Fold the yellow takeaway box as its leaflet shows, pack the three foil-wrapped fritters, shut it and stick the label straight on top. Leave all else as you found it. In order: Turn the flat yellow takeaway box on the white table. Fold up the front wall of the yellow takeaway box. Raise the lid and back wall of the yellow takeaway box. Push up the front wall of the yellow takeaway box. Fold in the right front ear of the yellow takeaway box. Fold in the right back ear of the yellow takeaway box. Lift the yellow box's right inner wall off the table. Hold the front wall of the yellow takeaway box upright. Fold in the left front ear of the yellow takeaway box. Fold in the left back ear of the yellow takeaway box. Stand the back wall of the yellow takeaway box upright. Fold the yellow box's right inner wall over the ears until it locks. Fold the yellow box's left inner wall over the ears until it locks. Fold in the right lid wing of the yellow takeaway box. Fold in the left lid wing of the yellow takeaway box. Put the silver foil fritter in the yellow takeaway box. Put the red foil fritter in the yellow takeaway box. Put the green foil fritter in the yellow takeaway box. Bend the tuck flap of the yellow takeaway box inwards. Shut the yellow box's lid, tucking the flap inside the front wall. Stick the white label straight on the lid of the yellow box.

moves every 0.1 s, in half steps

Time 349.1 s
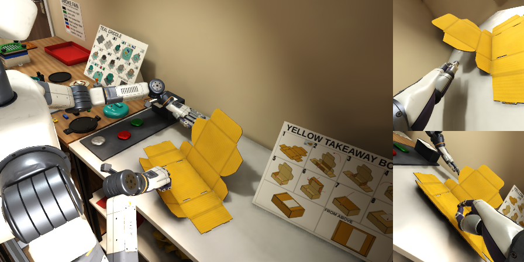C536 R480680417518595524558470576000t532578595i529608622m505540564r490538559l478538554e471673311 L498683510527595486414531542030t555397575i527357597m504347602r483355597l460377585e394640492

R459512412505484497500 L415480505503502505500e412484520
R454526427507492495500 L411476477501510504500
R468522459505496497500 L409476465501514504500
R488510487 L411476465501514504500
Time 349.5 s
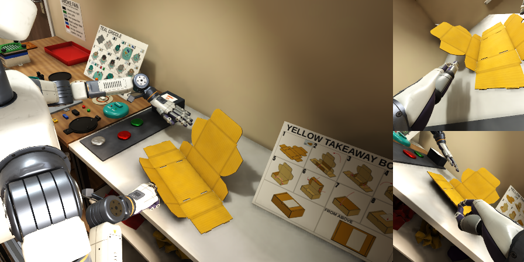C536 R472682403518594529550466579000t532578595i529610621m505540564r490538559l478538554e468665290 L480678507524596488415527546030t555397575i527357597m504347602r483355597l460377585e375637496

L413478468501514504500
R502502502 L419480469501514504500
L449486479
L482494490
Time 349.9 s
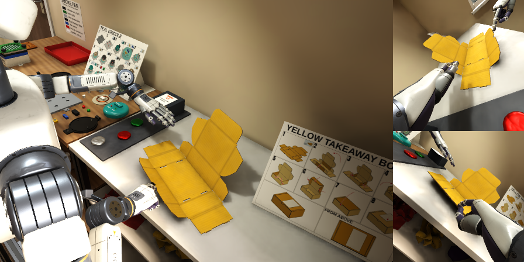C536 R472683403518594529550466579000t532578595i529610621m505540564r490538559l478538554e468665290 L464674502521597487419524553030t555397575i527357597m504347602r483355597l460377585e360632496

hold
hold
hold
hold
